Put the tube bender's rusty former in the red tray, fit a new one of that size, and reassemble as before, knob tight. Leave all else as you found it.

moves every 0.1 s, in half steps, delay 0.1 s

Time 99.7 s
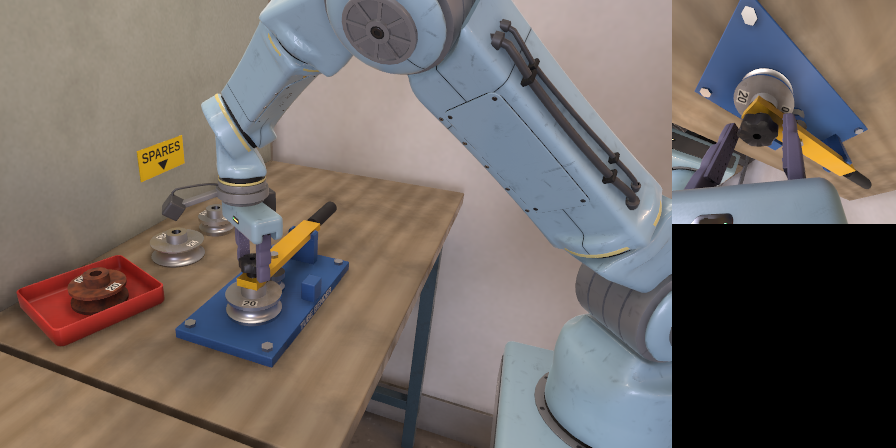C525 R469595410500600500429500570052e513502356

R488500477500388500500
R492498477500390500500e521478523
R498498476500388500500e522478522
R502500476500390500500
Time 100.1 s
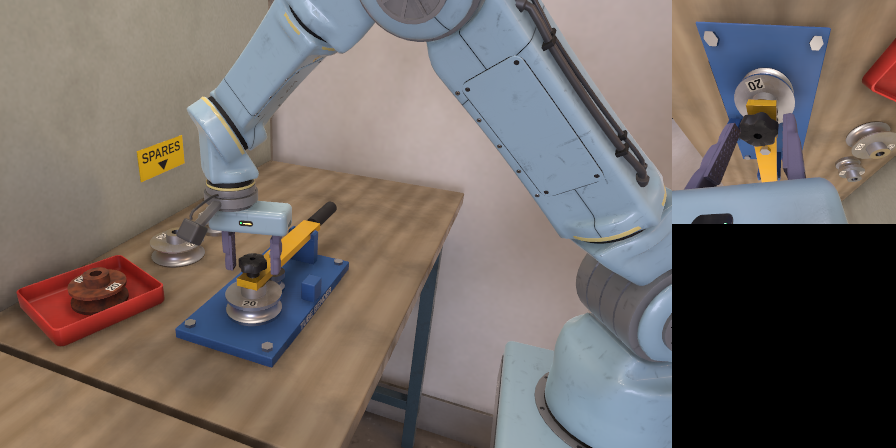C525 R467595405500600500400500493052e518497362

R508500477500388500500
R512500479500390500500
R517500482500390500500
R521500484500388500500
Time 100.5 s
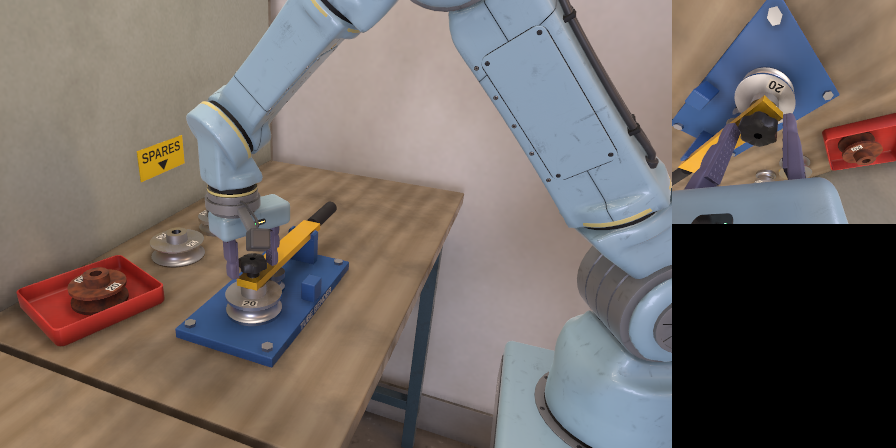C525 R470595401500600500440500420052e524492368

R522500489500390500500
R524500495500390500500
R525500500500390500500
R525500505500390500500
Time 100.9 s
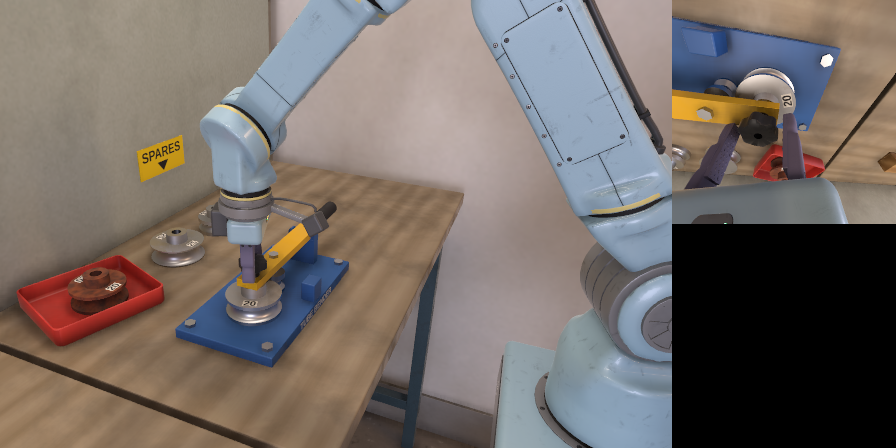C525 R474595399500600500509500400052e528489374

R522500510500390500500
R519500515500390500500e519494531
R517500519500388500500
R513500521500390500500
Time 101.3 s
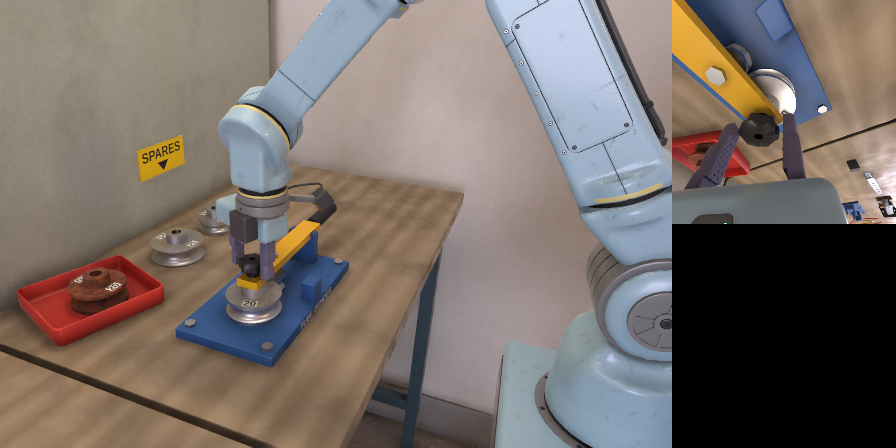C525 R479595402500600500586500449052e535487383

R507500525500390500500
R502500524500390500500
R493500521500388500500
R484500516500390500460
